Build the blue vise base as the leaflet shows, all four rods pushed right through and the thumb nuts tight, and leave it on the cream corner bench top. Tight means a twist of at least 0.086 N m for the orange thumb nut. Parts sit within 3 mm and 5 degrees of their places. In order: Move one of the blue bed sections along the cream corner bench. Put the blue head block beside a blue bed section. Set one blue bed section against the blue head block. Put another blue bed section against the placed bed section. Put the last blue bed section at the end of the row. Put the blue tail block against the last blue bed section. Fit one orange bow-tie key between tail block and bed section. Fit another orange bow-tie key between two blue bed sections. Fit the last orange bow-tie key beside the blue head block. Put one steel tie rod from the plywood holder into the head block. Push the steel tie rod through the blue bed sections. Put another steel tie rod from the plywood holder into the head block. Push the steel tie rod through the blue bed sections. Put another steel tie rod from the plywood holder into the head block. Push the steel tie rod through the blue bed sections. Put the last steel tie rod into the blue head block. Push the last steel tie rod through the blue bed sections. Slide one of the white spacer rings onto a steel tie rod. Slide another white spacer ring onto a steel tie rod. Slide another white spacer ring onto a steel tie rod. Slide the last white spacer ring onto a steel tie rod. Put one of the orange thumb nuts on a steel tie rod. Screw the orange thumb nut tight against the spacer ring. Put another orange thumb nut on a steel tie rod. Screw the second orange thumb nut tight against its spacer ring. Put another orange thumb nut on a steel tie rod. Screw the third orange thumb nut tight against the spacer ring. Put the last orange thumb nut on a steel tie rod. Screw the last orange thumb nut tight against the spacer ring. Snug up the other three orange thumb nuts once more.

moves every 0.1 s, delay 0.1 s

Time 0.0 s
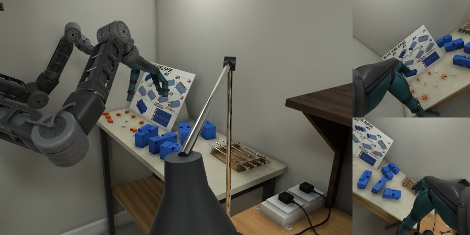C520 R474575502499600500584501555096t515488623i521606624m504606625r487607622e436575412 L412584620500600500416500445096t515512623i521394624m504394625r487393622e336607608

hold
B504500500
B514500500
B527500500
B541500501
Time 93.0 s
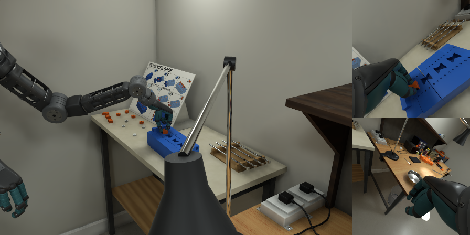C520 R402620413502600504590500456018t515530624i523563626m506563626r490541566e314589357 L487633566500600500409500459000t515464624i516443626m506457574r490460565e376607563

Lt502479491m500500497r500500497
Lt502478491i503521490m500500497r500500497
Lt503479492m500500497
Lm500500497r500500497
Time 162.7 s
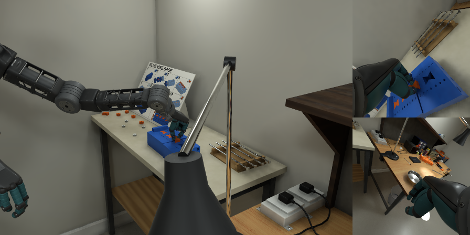C520 R402620413502600504590500456018t515530624i523563626m506563626r490541566e315590357 L500632545485596525416501446000t515464624i517444626m507455563r489456556e399591545

L499501499503500496500
hold
Lt506479492
hold
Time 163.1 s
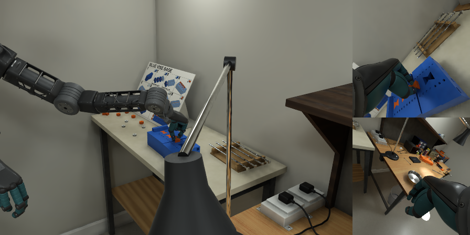C520 R402620413502600504590500456018t515530624i523563626m506563626r490541566e315590357 L500632544488596527416505446000t515464624i517444626m507455563r489456556e398592546

hold
hold
hold
L500500499504500501500
L501501499507500502500
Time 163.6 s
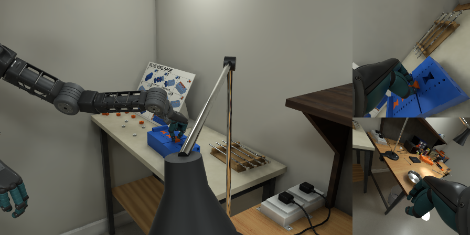C520 R402620413502600504590500456018t515530624i523563626m506563626r490541566e315590357 L500633544488595527416505446000t516464624i517445626m507455563r489456556e398592546

L501501499506500502500
L501501501
L500501502501499501500
L500501503501499501500
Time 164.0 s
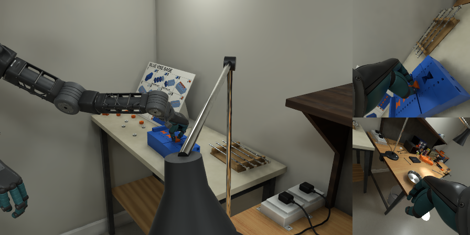C520 R402620413502600504590500456018t515530624i523563626m506563626r490541566e315590357 L500633545486593534416507446000t516464624i517445626m507455563r489456556e399590543

L500501503501499500500
L499501503501498500500
L499501503500498500500
L499501502500498500500
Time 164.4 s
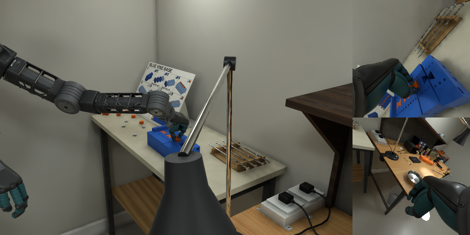C520 R402620413502600504590500456018t515530624i523563626m506563626r490541566e315590357 L500633545485592535417507445000t516464624i517445626m507455563r489456556e400590543

hold
hold
hold
L499501501
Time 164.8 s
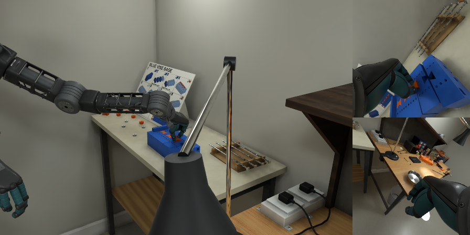C520 R402620413502600504590500456018t515530624i523563626m506563626r490541566e315590357 L500633546484592535418507444000t516464624i517445626m507455563r489456556e400590543

hold
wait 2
L499501501
L499501502499501500500
L499501502498502501500
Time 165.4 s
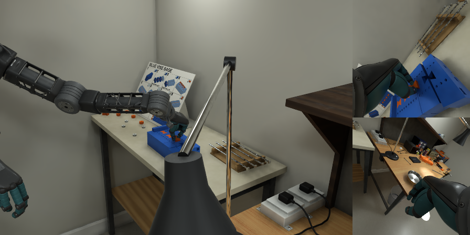C520 R402620413502600504590500456018t515530624i523563626m506563626r490541566e315590357 L500633546484593534417507444000t516464624i517445626m507455563r489456556e399590544

L499501502498502501500
L499501501498501500500
L499501501498500498500
L499501501498500498500
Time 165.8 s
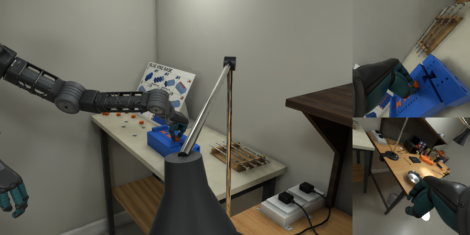C520 R402620413502600504590500456018t515530624i523563626m506563626r490541566e315590357 L500633546485594531417505445000t516464624i517445626m507455563r489456556e399591545

L499502501498500499500
hold
hold
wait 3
L499502501496501498500
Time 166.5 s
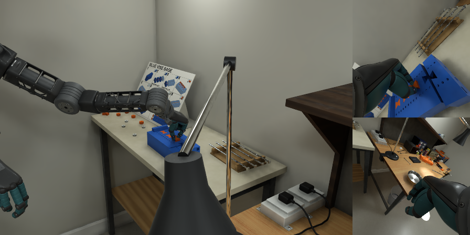C520 R402620413502600504590500456018t515530624i523563626m506563626r490541566e315590357 L500633546486594530417505445000t516464624i517445626m507455563r489456556e398591546

L499501502493501496500
L498502502493501496500
L498502502493500496500
L498502502493500496500
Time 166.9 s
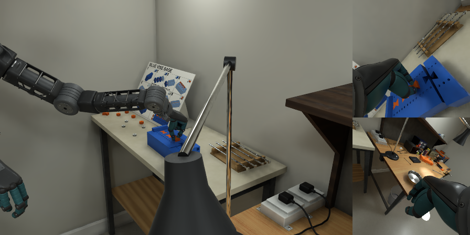C520 R402620413502600504590500456018t515530624i523563626m506563626r490541566e315590357 L499633547490597522416504446000t516464624i517445626m507455563r489456556e396593549

L498502502494500497500
L498503502495500497500
L499502501495500497500e494503509
L499502501
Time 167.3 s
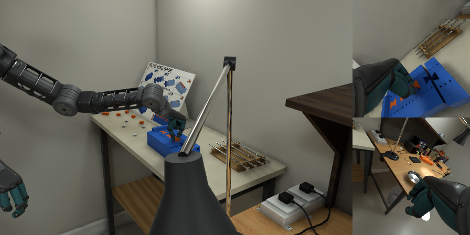C520 R402620413502600504590500456018t515530624i523563626m506563626r490541566e315590357 L499633547496599513416503445000t517464624i517445626m507455563r489456556e393596553

hold
hold
L499502500
L500500500
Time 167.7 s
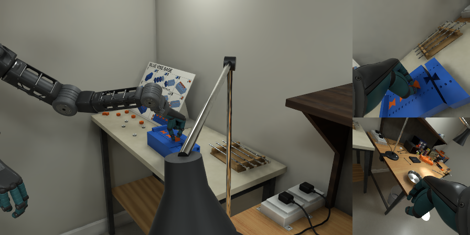C520 R402620413502600504590500456018t515530624i523563626m506563626r490541566e315590357 L499633547496599511416503445000t517464624i517445626m507455563r489456556e392596554

hold
hold
hold
Lt504482493i502520491
Lt502492498i501509497
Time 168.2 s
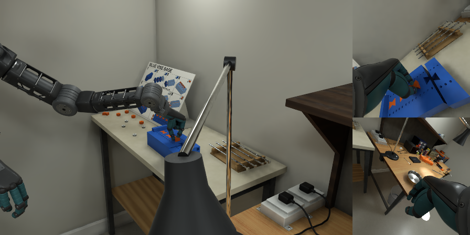C520 R402620413502600504590500456018t515530624i523563626m506563626r490541566e315590357 L499633547496599511416503445000t517464624i519445626m507455563r489456556e393596554

Lt499501500i499499500
Lt498503500i498497500
Lt499504500i499496500
Lt499506500i498492500m500501504r500502504
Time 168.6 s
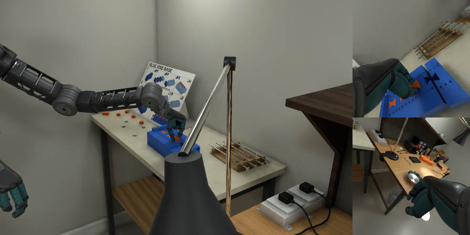C520 R402620413502600504590500456018t515530624i523563626m506563626r490541566e315590357 L499633547496599511416503445004t517467624i518442626m507455563r489456556e393596554

Lt499506500i497493499m500501506r500503506
Lt499506500i498496499m500500506r501503507
Lt498504500i499500500m499499504r500501505
Lm499499504r500500504
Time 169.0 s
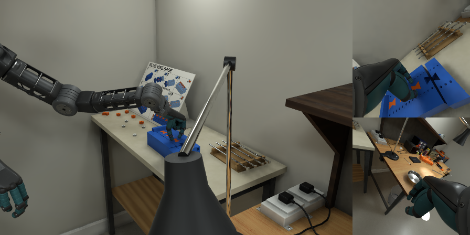C520 R402620413502600504590500456018t515530624i523563626m506563626r490541566e315590357 L499633547496599511416503445013t515473624i515435625m507456569r490460564e393596554

Lm500500502
Lt499500500m500500502
Lm500500502
Lt500499501
hold
Lt501498500m500501501
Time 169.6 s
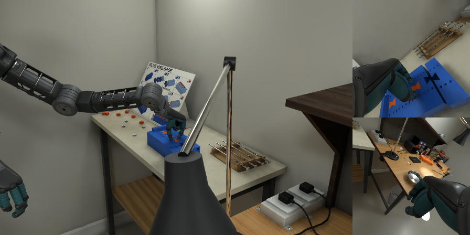C520 R402620413502600504590500456018t515530624i523563626m506563626r490541566e315590357 L499633547496599511416503445013t514474625i515436626m506456573r490460566e393596554

hold
L499500500t501502500i500497500
L498491502t501505500i500495500
L495481506500499500500t500506500
L482482522500496500500t500501500
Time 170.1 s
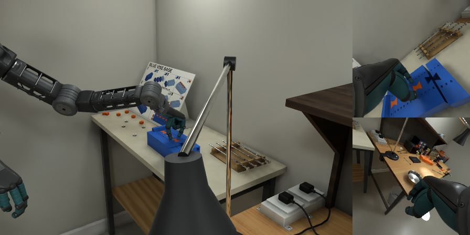C520 R402620413502600504590500456018t515530624i523563626m506563626r490541566e315590357 L498630548496599511416503445016t515476625i516433626m506456574r490460566e392596554

L466491541501493500500
L456499554501492501500
L455500556501492501500
L456500555501491501500
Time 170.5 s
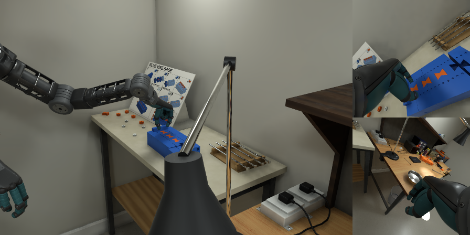C520 R401620413502600504590500456018t515530624i523563626m506563626r490541566e315590357 L482627569495599512423504436017t515476625i516431626m506456574r490460566e379600571

L455500555501491501500
L454500556501491501500
L455500555501491501500
L456501555501492501500e460499523
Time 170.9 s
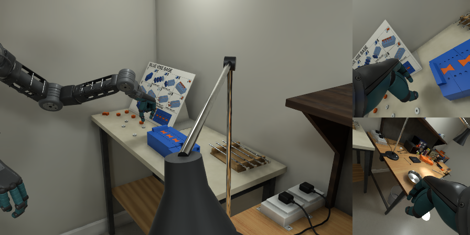C520 R402620413502600504590500456018t515530624i523563626m506563626r490541566e314590357 L465627590493599512431504428017t515476625i516431626m506456574r490460566e366601582

L455501555502492501500e460499519
L455500555502491501500e462501513
L455501554501491501500e464502508
L455500555501491501500e466501506
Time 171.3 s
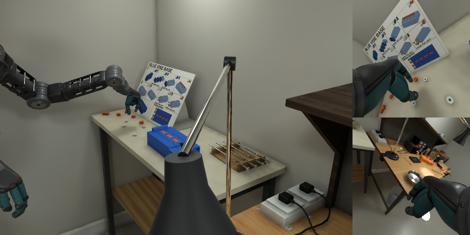C520 R401620413502600504590500456018t515530624i523563626m506563626r490541566e314590357 L445627613491599513441505420017t515476625i516431626m506456574r490460566e348601590

L455500555502492502500e468501505
L455500555502492501500e471500503
L455500555501491501500e474499502
L456501555501491501500e477497502
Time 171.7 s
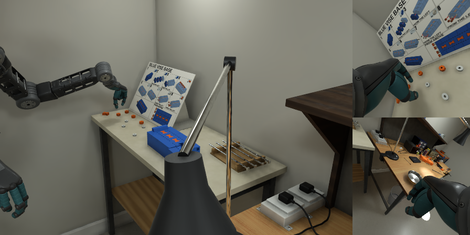C520 R402620413502600504590500456018t515530624i523563626m506563626r490541566e315590357 L424627640488598513453505412017t515476625i516431626m506456574r490460566e332602592

L456504554502491501500e479497502
L460515549502492501500
L465530542502493501500
L475537530501494500500
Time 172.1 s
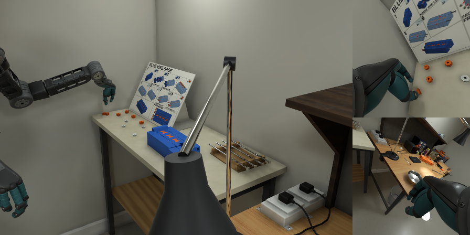C520 R402620413502600504590500456018t515530624i523563626m506563626r490541566e315590357 L408631659485598513462506408017t515476625i516431626m506456574r490460566e326601592

L484535519501496500500
L493523509
L499509502
L501501500
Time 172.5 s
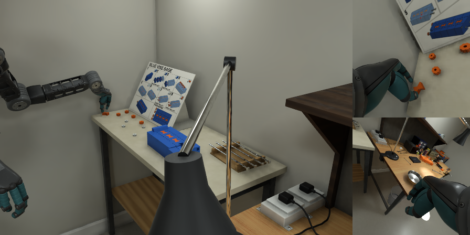C520 R402620413502600504590500456018t515530624i523563626m506563626r490541566e315590357 L402643667484598513467507406017t515476625i516431626m506456574r490460566e323603590

hold
hold
L502505499500499500500
L503509498500498501500
L502511498
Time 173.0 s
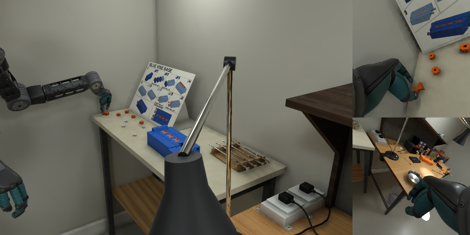C520 R402620413502600504590500456018t515530624i523563626m506563626r490541566e315590357 L402644666484598513467507406017t515476625i516431626m506456574r490460566e324603590

L501510500500499500500
L500507500
hold
hold
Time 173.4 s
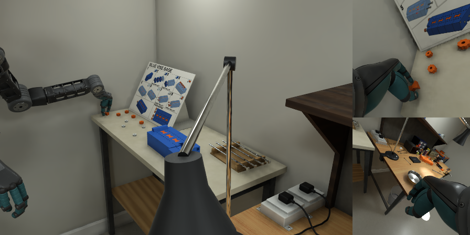C520 R402620413502600504590500456018t515530624i523563626m506563626r490541566e315590357 L403648666483598513469507405017t515476625i516431626m506456574r490460566e325604589

Lt500494500i500506500
hold
Lt500494500i500506500
Lt500494500i500507500
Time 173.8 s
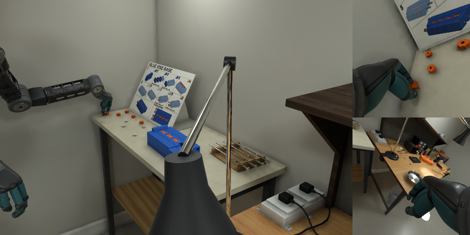C520 R402620413502600504590500456018t515530624i523563626m506563626r490541566e315590357 L403648666483598512469507405009t515470625i516437626m506457574r490460566e325604589

Lt500494500i500506500
Lt501494500i501507500
Lt501494500i501507500
Lt501494498i501507498
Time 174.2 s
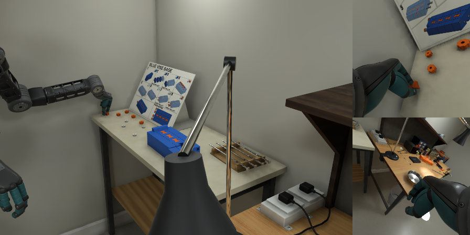C520 R402620413502600504590500456018t515530624i523563626m506563626r490541566e315590357 L403648666483598512469507405001t515466625i516443627m506457574r490460566e325604589

Lt502486495i503514494m500500498r500500498
Lt503478491i504521490m500500497r500500497
Lt503476490i504522489m500500497
Li504523489m500500497r500500497
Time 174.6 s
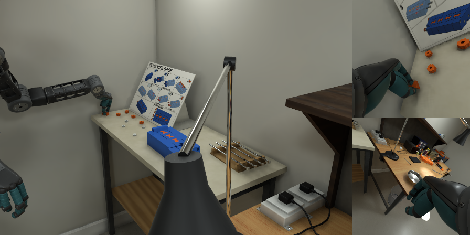C520 R402620413502600504590500456018t515530624i523563626m506563626r490541566e315590357 L403648666483598512469507405000t515464624i516444626m506456571r490460563e325604589

Lm500500497r500500497
Lt502484495i503517494m500500497
Lt502489497i502511497m500500497r500499497
Li502511496m500500497
Lm500500497r500499497
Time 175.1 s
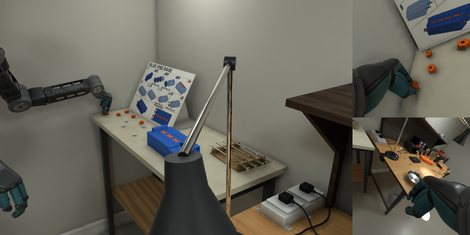C520 R402620413502600504590500456018t515530624i523563626m506563626r490541566e315590357 L403648666483598512469507405000t514465625i516444626m506456567r490459559e325604589

Lt501491497i501509497
Lt500497499i500503499m500500501r500500501
Lt500501500i500499500m500500502
Lt500503500i500497500
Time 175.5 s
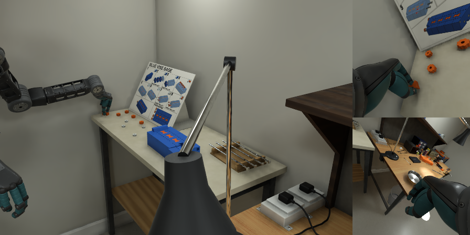C520 R402620413502600504590500456018t515530624i523563626m506563626r490541566e315590357 L403648666483598512469507405000t514465625i516444626m506456565r490458557e325604589

Lt500505500i500495500
Lt501513499i499486499m500501503r500501503
Li499488500m500500505r500501505
Lt501510500i499493500m500500505r500501505
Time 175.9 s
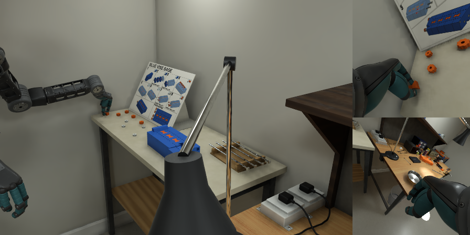C520 R402620413502600504590500456018t515530624i523563626m506563626r490541566e315590357 L403648666483598512469507405014t515474624i516434626m506457569r490459561e325604589

Lt500502500i500499500m500500504r500500504
Lm500500502
Lt500498501i500501500m500500502
hold
hold
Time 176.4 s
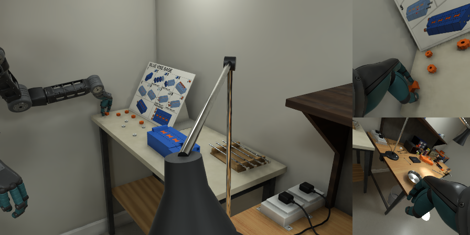C520 R402620413502600504590500456018t515530624i523563626m506563626r490541566e315590357 L403648666483598512469507405021t515479624i515430626m507457573r490460566e325604589

Lt501498500
hold
Lt501497499
L500497500
L500493500e497496504
L500487501t500499500
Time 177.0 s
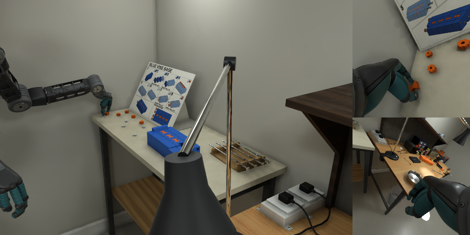C520 R402620413502600504590500456018t515530624i523563626m506563626r490541566e315590357 L403647666483598512469506405017t516476624i515430626m507457574r490459566e325604589

L500485501
L500490500
hold
L500500500
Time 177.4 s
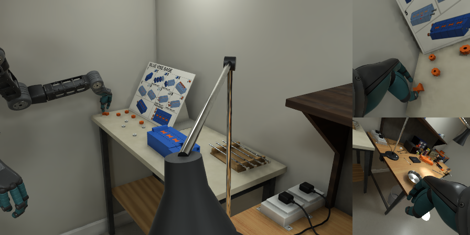C520 R402620413502600504590500456018t515530624i523563626m506563626r490541566e315590357 L403642666483598512469507405017t516475624i515430626m507457574r490459566e324603591

hold
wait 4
L499499501
hold
hold
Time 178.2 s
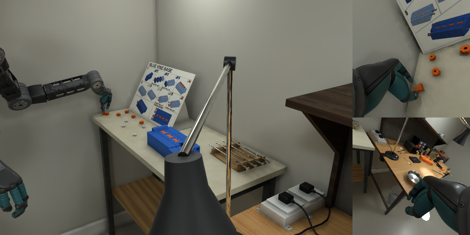C520 R402620413502600504590500456018t515530624i523563626m506563626r490541566e315590357 L403642666483598512469507405017t516475624i515430626m507457574r490459566e324603591

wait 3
L500505499500502500500
L500511499501504500500
L500514499500505500500
L500512499500504500500
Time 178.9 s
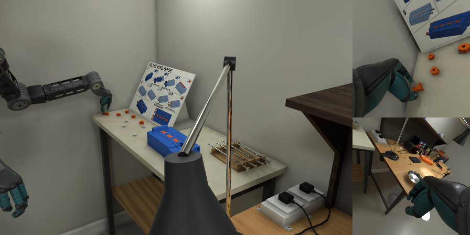C520 R402620413502600504590500456018t515530624i523563626m506563626r490541566e315590357 L403644666484598513466507406017t516475624i515430626m507457574r490459566e323603590

L500507500500503500500
hold
hold
Lt500496500i500506500
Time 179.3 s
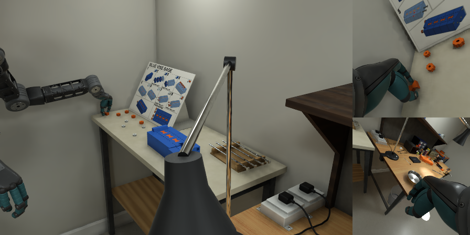C520 R402620413502600504590500456018t515530624i523563626m506563626r490541566e315590357 L403648666484598514462507408017t516475624i515430626m507457574r490459566e323603590

hold
Lt499496500i500507499
Lt499496500i500507499
Lt500496500
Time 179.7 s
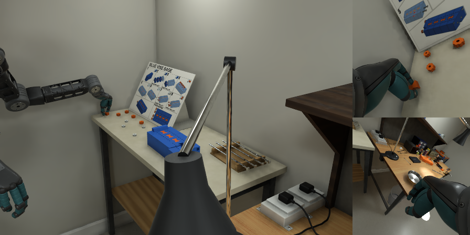C520 R402620413502600504590500456018t515530624i523563626m506563626r490541566e315590357 L403647666484598514462507408009t515471624i515437625m507457574r490459566e323603590

Lt500496500i500504500
Lt500496500i500503500
Lt500496500i501504500
Lt500499500i500501500
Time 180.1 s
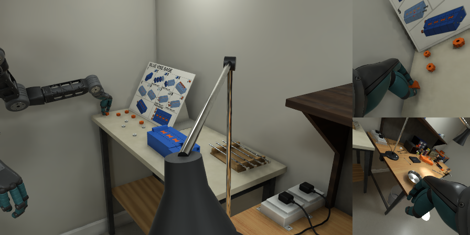C520 R402620413502600504590500456018t515530624i523563626m506563626r490541566e315590357 L403647666484598514462507408002t515466625i516442626m507457574r490459566e323603590

Lt501493498i501507498m500500499r500500499
Lt501485495i502514495m500500497r500500497
Lt502480493i503519492
Lt502481493m500500497r500500497
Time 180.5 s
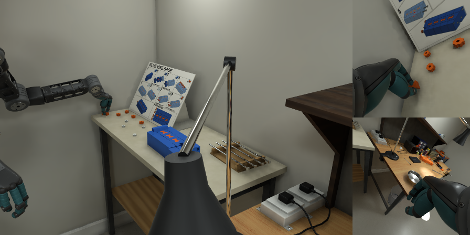C520 R402620413502600504590500456018t515530624i523563626m506563626r490541566e315590357 L403647666484598514462507408000t515465624i516444625m507457572r490459563e323603590

Lt503479492i504520491m500500497r500500497
Lm500500497
L500498499i504521491m500500497r500499497
L502487497t503478491m500500497
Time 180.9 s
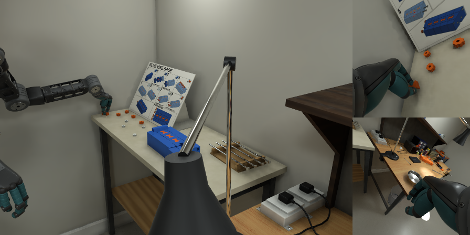C520 R402620413502600504590500456018t515530624i523563626m506563626r490541566e315590357 L403647666484598514462507408000t515464624i516444625m507456569r490459560e323603590

L505474494500501500500m500500497r500499497
L514460483500503500500i504521490m500500497
L523453471500505500500e505492507
L531459461500506500500m500499498r500499499e510493507
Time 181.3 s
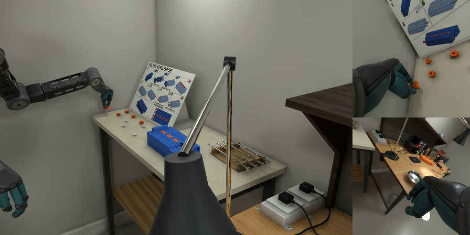C520 R401620413502600504590500456018t515530624i523563626m506563626r490541566e315590357 L407635661485598515459507409000t515464624i516444625m507456565r490458557e323602591

L534470456500507500500e515496505
L538484450500507500500e519500503
L542494446500507500500e523500501
L543499445500507500500e527500500
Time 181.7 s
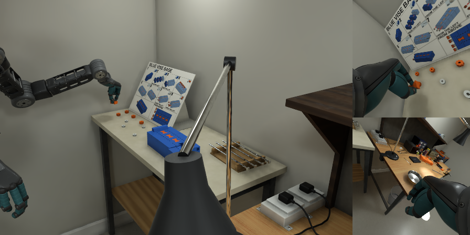C520 R402620413502600504590500456018t515530624i523563626m506563626r490541566e315590357 L422624641487598517450508414000t515464624i516444625m507455564r490457556e328601593

L543499445500507500500e530499499
L543500445500508500500e533498499
L543500445500508500500e535497497
L543500445500507500500e538496495
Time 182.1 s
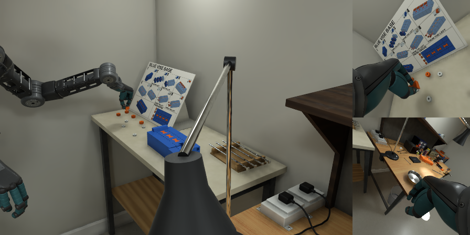C520 R402620413502600504590500456018t515530624i523563626m506563626r490541566e315590357 L440624617489598519441509420000t515464624i516444625m507455564r490457556e341600593

L543500445499507500500
L543500444499508500500
L543500444500508500500
L543500445500508500500
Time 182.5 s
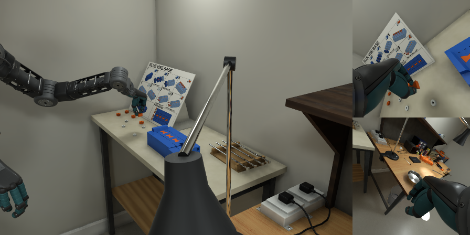C520 R402620413502600504590499456018t515530624i523563626m506563626r490541566e315590357 L461624590490597520431508428000t515464624i516444625m507455564r490457556e363598587

L543500445500507499500
L542500444499507499500
L542500444500508499500
L543500444500508500500
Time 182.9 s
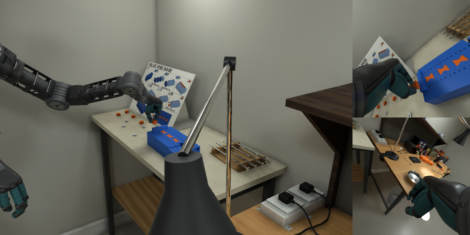C520 R402620413502600504590499456018t515530624i523563626m506563626r490541566e315590357 L477624570493598521425508434000t515464624i516444625m507455564r490457556e376598577

L543500444500508500500
L543499444500508499500
L542501446500507499500
L537510451500507499500
